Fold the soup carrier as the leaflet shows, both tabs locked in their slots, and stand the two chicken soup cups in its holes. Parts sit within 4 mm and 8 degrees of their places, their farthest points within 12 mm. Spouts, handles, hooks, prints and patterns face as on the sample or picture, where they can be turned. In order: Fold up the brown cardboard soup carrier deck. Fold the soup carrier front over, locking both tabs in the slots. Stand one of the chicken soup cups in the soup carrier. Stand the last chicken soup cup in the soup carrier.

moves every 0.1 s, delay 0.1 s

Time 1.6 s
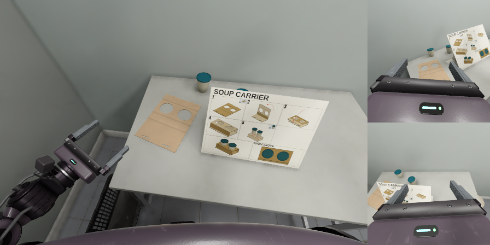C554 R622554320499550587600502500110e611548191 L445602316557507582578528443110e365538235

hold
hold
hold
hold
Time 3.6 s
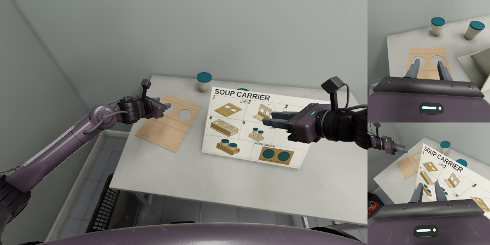C554 R552600323450565557576501565030e625545218 L481632380538563568586502449047e400597274

R456531494500485500500 L520522535490495504500
R456531493500485500500 L516527530490495504500
R456530493501486501500 L509533518492496502500
R455530493501486502500 L503535508496497501500
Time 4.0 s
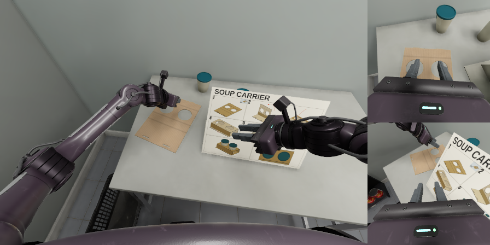C554 R534612321439564546562502578030e627548236 L488644391531573561589500454047e417596287

R455530493501485502500 L499529501498498501500
R456530493502486502500e491519549 L498519499
R460533494503486503500e489518545 L498509498
R466535495503487504500e486520540
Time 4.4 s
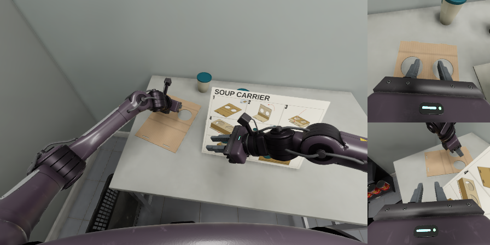C554 R515627319428561533543501590030e624557257 L488653392530574560590500456047e421597287

R478537496503490503500e486522529 L499499499
R489537497502494502500e488521519
R496530498501497501500e491515513
R499519498
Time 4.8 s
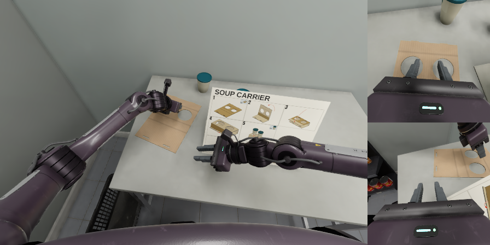C554 R509644318422557526532500595030e620565266 L488653391530574560590500456047e421597287

R500509499
hold
hold
hold
hold
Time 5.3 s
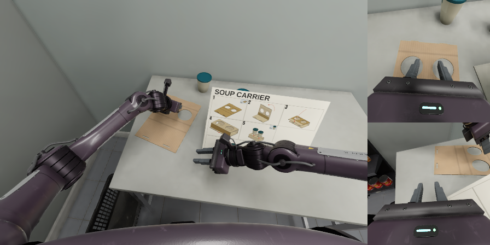C554 R509645318423557527533500595030e619566267 L488653392530574560590500456047e421597287

hold
R499499499 L499499498
R499498498 L498498497
hold
R499499499
hold
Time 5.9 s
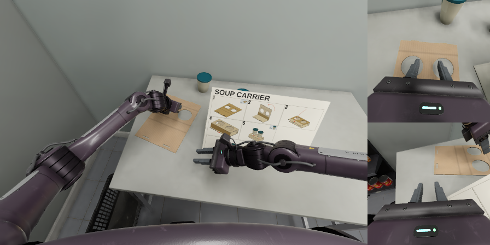C554 R509645318423557527533500595030e619566267 L488653391529574560590500456047e420597287

hold
L500503499
L500508499
L500514499501500500500
L500518500
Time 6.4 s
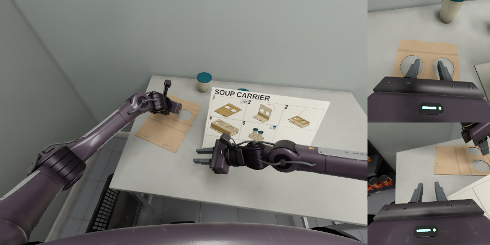C554 R509645318423557527533500595030e619566267 L488657391529574561590500456047e421598287

L500516499
L499511499
L499508499
L499506498
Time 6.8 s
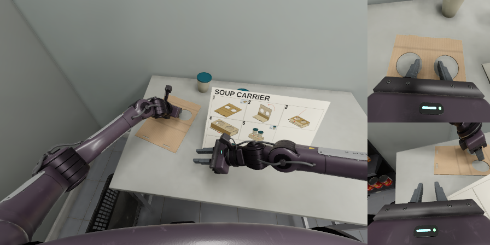C554 R509645318423557527533500595030e619566267 L488663392530574561590501456047e423598287

L499504498500500499500
L499502499
L499502499500500500497
hold
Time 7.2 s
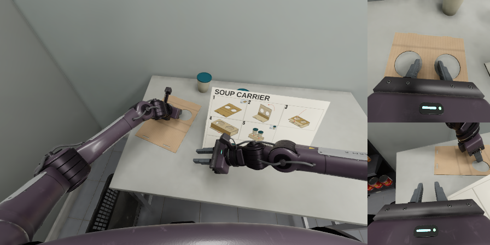C554 R509645318423557527533500595030e619566268 L488664392530573561590500456047e423599287

hold
hold
hold
L499502499500500500497
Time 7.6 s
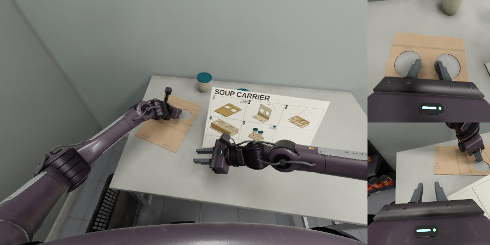C554 R509645318423557527533500595030e619566268 L488664392530573561590500456044e423599287

hold
L499502499499500500497
hold
L499502499500500500497
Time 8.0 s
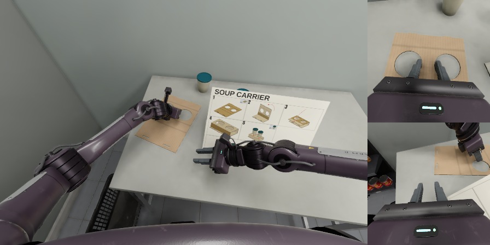C554 R509645318423557527533500595030e619566268 L488664392530573561590500456038e423599287

hold
L500502499500500500497
hold
hold
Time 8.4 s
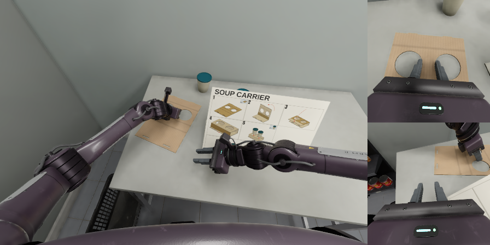C554 R509645318423557527533500595030e619566268 L488664392530573561590500456033e423599287

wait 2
R498502500 L499502494497499501500
R495504501 L498502487495498501500
R492507502 L497503478492497502500
R489509502 L495503471489495503500e500506494
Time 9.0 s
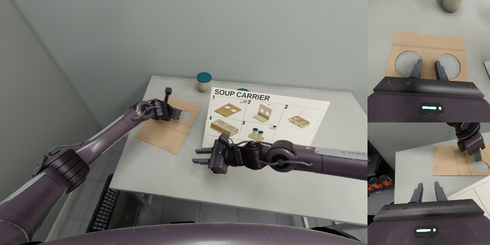C554 R506648319423557527532500595030e618567269 L487664386526579556591499460033e422599286

R489510503 L494503468488495504500
R489510503 L495503467488495504500
R489511503 L494502468488494504500
R489511504 L495502468488494504500
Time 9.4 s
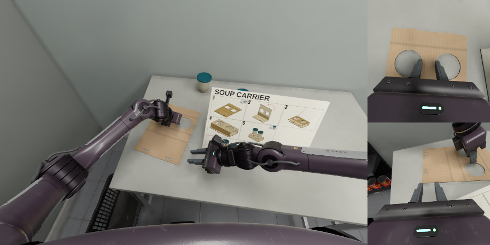C554 R502653321423557526532500595030e614572274 L485664373517589543595498468033e422602283

R489510504 L495502468489494504497
R489510503 L495502470490495504496
R491508502 L496501476492496504508
R495505501 L497501484494497503500
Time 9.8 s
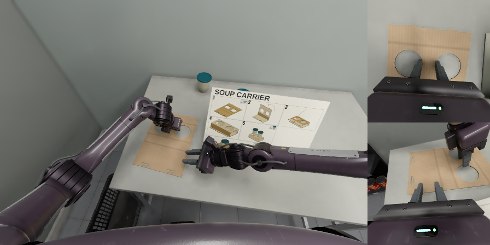C554 R498657323422557527532500595030e610576277 L484665362509594532597500475033e425605281

L498501492
R499500499
L499500498499500500500
hold
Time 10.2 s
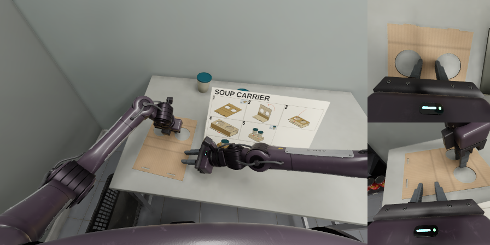C554 R498657323423557527533500595030e609576278 L484665360508595531597500476033e426605281

hold
hold
R498504500 L498499499497500501514e510499504
R497509501 L498497498493500502500
R497511500 L499493497489500503500
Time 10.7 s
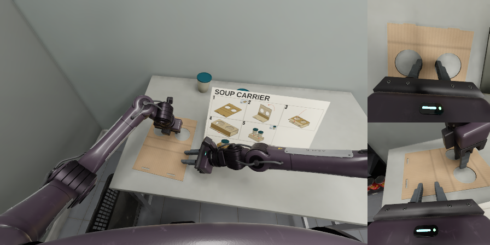C554 R497659323423557527532500595030e608577278 L483665360506596526597500476047e430605282

R498512500500501500500 L499492495486500503500
R498512499 L500496496487500503500
R499510499 L500502497490500503500
R501509498 L499506498493500502500
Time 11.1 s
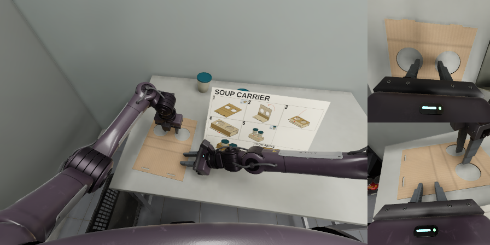C554 R496663324422556527533500594030e606580279 L483663359502600509597500475047e440597290

R502511497 L499507499495500501500
R502511497499500498500 L499505499496500501500
L499503500
L499502500499500500500
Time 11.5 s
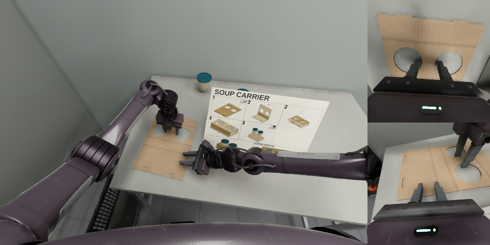C554 R496663324421555528533500594030e606580279 L483666359500600501597500475047e444594294

hold
R502511498
L499502500500500500496
hold
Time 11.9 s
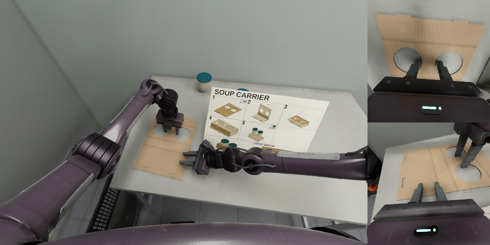C554 R496663325421555528533500594030e606581280 L483666359500600500597500475047e444593295

hold
hold
L499502500501500500496
hold
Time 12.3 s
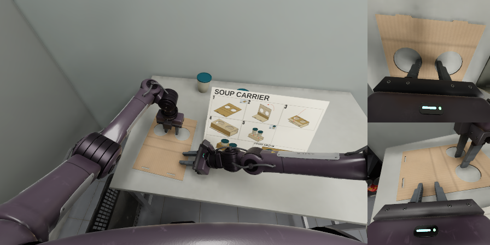C554 R496663325421555528533500594030e606581280 L483666360500600500597500475039e444593295

L498502499500500500496
hold
L499502499500500500496
hold
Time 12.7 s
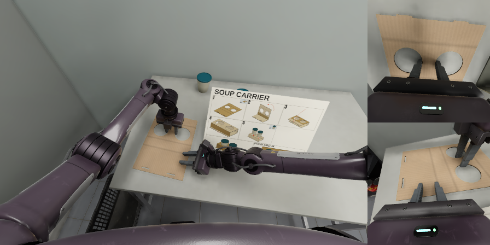C554 R496663325421555528533500594030e606581280 L483666359500600500597500475035e444593294

L499502499501500500496
hold
hold
L499499500503500499500
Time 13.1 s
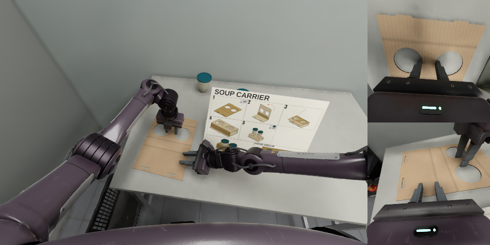C554 R496663325421555528533500594030e606581280 L483666359500600500597500475034e444593294

L498495500507500498500
L498489499512500497500
L498484498515499496500
L497483497516499496500
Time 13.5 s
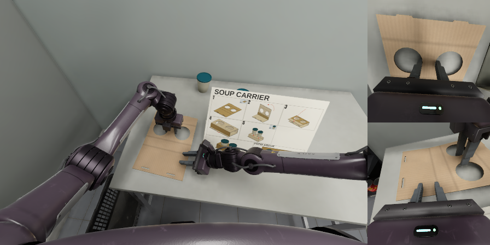C554 R496663324421555528533500594030e606580279 L483662359504598517597500475035e435602286

L498484496517500496500
L498484495517500496500
R503512497 L498484494516501496500
L498484494516501496505e463502478
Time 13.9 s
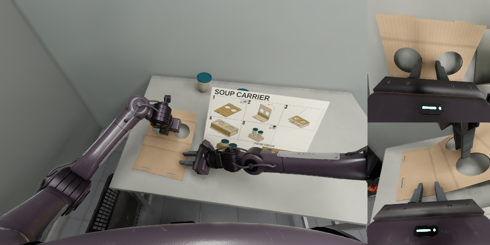C554 R496663324421555528533500594030e606580279 L482655357510590542597501476034e419608275

L498485493516501496500
L498486492516501495500
L498486491516501495500
L499487490516501496500
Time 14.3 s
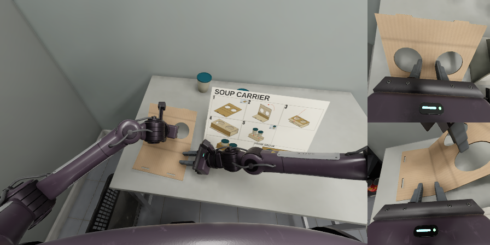C554 R496663325421554528533500594030e607580279 L482650354516575564597500476034e400602268

L499488489516501496500
L498488486516501496500
L497488484515501496500
L498490486512501497500
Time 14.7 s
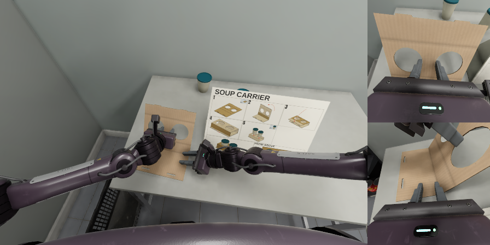C554 R496663325421554528533500594030e607580279 L480644347521554582597500476034e390594266

L498493490508501498513
L499496494
hold
hold
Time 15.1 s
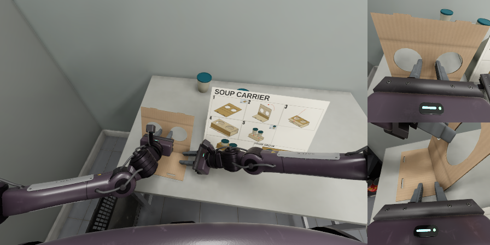C554 R496663325421554528533500594030e606581279 L479643345521550584597499476035e389594266

hold
hold
L500500502500500501496
L502499509497501500500
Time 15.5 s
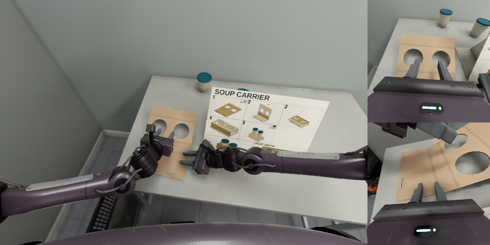C554 R496663325421555528533500594030e606581280 L480643346522551583597500475047e389594266

L505497515493502500500
L505496520490503500500
L506495523488503500500
L505495524487503500500
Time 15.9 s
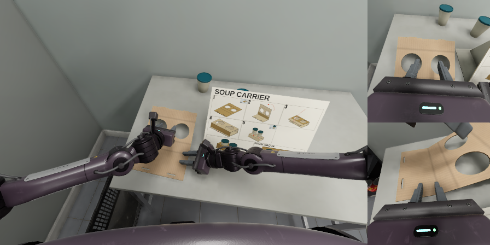C554 R496663325421555528533500594030e606581280 L482641354525561576596496472047e391593269

L506495527485504500500
L507495530483504500500
L507494532482504500496
L508493534480505501500
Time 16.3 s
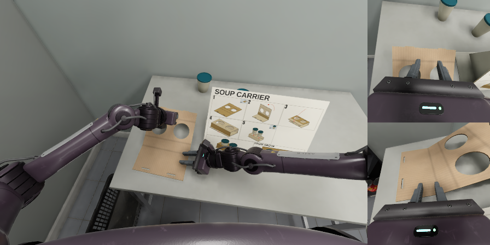C554 R496663325421555528533500594030e606581280 L485639368529577558594488469039e405595281

L508492532481505501496
L506493523486504500500
L503496512491502500496
L500498504
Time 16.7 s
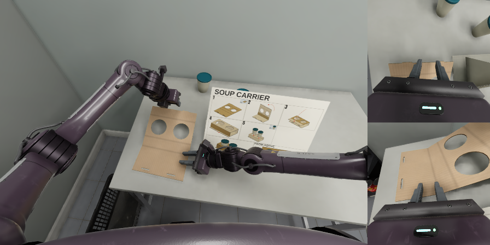C554 R496663324421554528533500594030e606580279 L488636379531588537592481467031e420587295

L498499500499500500496
L498500500
L499500500500500500496
hold
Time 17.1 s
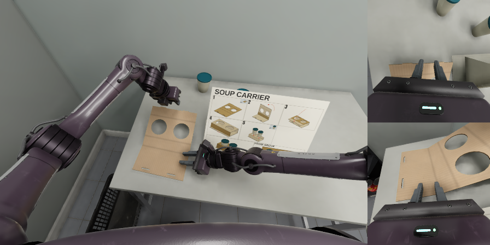C554 R496663324421554528533500594030e606580279 L488636379531588536592481467023e421586296

L500500500501500500496
hold
L499500499500500500496
hold
